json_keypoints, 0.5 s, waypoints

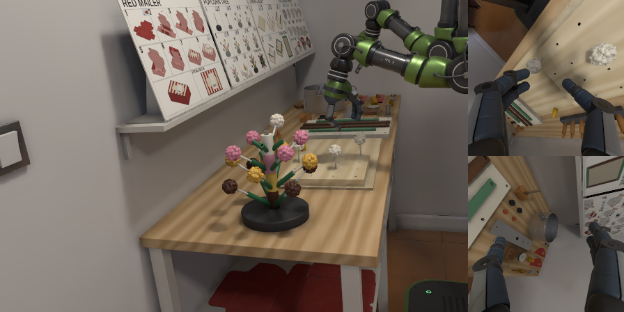R 458 -506 308, 68 -52 -52, 41 -31 86, 126, tips 0 -75 146, 12 74 147, -12 74 147. L 398 101 164, -16 -32 -93, 71 62 -33, 51, tips 0 35 146, 12 -33 146, -12 -34 147. Base. Camera 191 1496 507, 38 -88 -29, -92 -36 -12
{"right": {"points": [375.9, -444.1, 370.0, 427.8, -483.5, 245.5, 487.5, -529.4, 370.7], "thumb": [0.0, -74.9, 145.6], "index": [11.5, 73.7, 146.7], "middle": [-11.5, 73.7, 146.7]}, "left": {"points": [417.0, 139.9, 276.5, 423.6, 123.3, 152.6, 373.1, 78.8, 176.4], "thumb": [0.0, 35.0, 145.9], "index": [11.5, -33.5, 146.5], "middle": [-11.5, -33.6, 146.6]}, "base": [0.0, 0.0, 0.000]}

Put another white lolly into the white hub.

{"right": {"points": [375.9, -443.8, 370.0, 427.7, -483.4, 245.6, 487.5, -529.2, 370.8], "index": [11.5, 73.6, 146.8], "middle": [-11.5, 73.6, 146.8]}, "left": {"points": [397.4, 106.0, 228.3, 401.1, 81.0, 105.7, 350.8, 38.4, 133.7], "index": [11.5, -33.8, 146.5], "middle": [-11.5, -33.9, 146.7]}}
